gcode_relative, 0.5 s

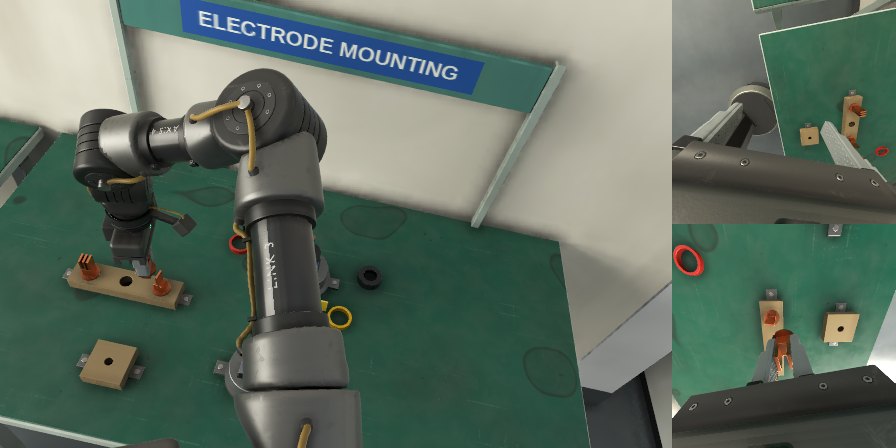R 550 -105 147, 0 0 -100, -98 18 0, 18. L 464 208 261, 0 0 -100, 71 -71 0, 110. Camera -1 -209 903, 60 -25 -76, -23 -96 14

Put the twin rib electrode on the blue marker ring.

T1 G91 G1 X-45.7 Y-45.1 Z3.8 A0.2 B-0.4 C20.2 S0.0
